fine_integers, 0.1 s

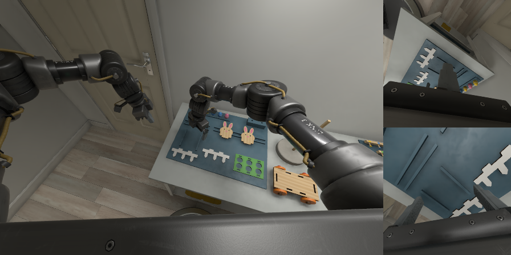R 577 -47 99, 3 2 -100, -82 -58 -3, 110. L 559 176 222, 2 -21 -98, 100 8 0, 0. Base. Camera 124 -2 751, 59 -2 -81, -3 -100 0
57676,-4742,9871,-27611,14335,-269,11000,55908,17628,22226,20161,21889,-2090,0,0,0,0

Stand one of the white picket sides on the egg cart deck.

56959,-5297,9751,-28970,11514,-580,7000,55909,17590,22241,20163,21888,-2085,0,-1,0,0
